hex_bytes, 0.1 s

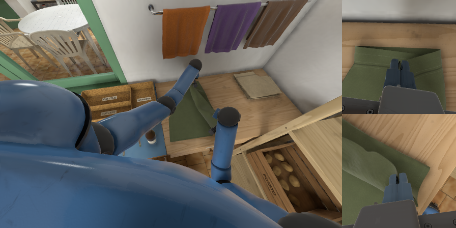R 284 575 310, 30 85 44, 83 0 -56, 3. L 142 645 682, -1 89 45, 100 0 2, 5. Base. Head 22 60. Camera 1537, 0 87 50, 100 0 0

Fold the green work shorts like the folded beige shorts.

800800800800800800FA5800800800800800800FA37A985A802800800
